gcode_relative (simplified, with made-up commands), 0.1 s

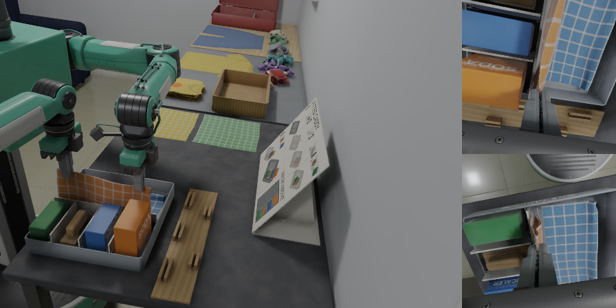R 372 -196 951, 0 0 -100, -13 99 0, 2. L 560 -173 952, 0 1 -100, -13 99 1, 2. Base. Camera 911 -823 1523, -16 83 -53, 96 26 11

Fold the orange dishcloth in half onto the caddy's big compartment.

T1 G91 G1 X-0.6 Y1.3 Z-1.0 A0.0 B0.0 C0.0 S0.0
T2 G91 G1 X-0.3 Y2.2 Z-1.0 A0.0 B0.0 C0.0 S3.2
